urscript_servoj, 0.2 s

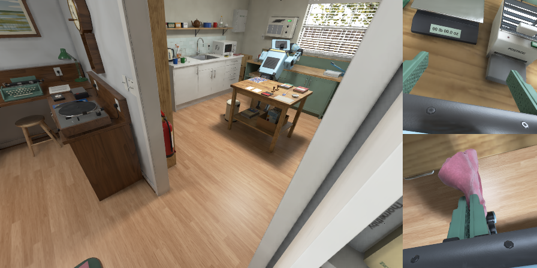R joints 150 4 -89 64 -75 106 -119, 564 -14 1031, 7 -11 -99, 0 -99 11, 3. L joints 89 18 -20 112 12 -105 27, 655 234 988, 83 8 -56, 9 -100 0, 108. Torso joints 282. Base. Camera -3156 -1512 1604, 56 60 -57, 74 -67 3
servoj([2.6113, 0.0635, -1.5523, 1.1113, -1.3148, 1.8560, -2.0806]) # right
rq_move(248) # right
servoj([1.5480, 0.3079, -0.3569, 1.9509, 0.2084, -1.8310, 0.4775]) # left
rq_move(4) # left
set_torso([0.282])
set_base([0.000, 0.000, 0.0000])

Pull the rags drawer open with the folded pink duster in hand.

servoj([2.6106, 0.0620, -1.5537, 1.1067, -1.3154, 1.8569, -2.0822]) # right
rq_move(255) # right
servoj([1.5476, 0.3074, -0.3569, 1.9485, 0.2089, -1.8281, 0.4768]) # left
set_base([-0.001, 0.001, -0.0096])
